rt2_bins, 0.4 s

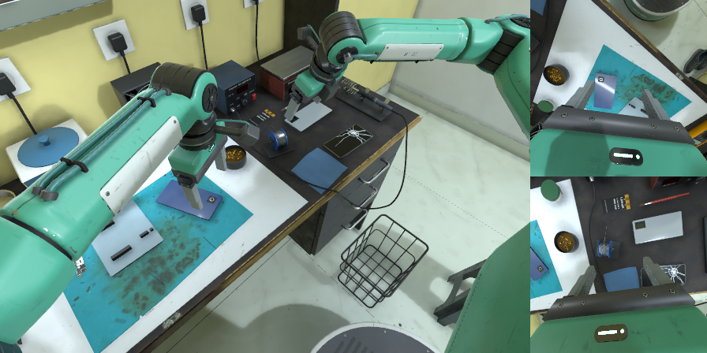R 597 -321 153, 35 -5 -94, -14 -99 0, 90. L 592 1 163, 0 -1 -100, -32 95 0, 90. Base. Camera 271 200 621, 42 -48 -77, -76 -65 -2

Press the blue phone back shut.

1 128 128 128 128 128 128 47 128 128 128 128 128 128 46 128 128 128
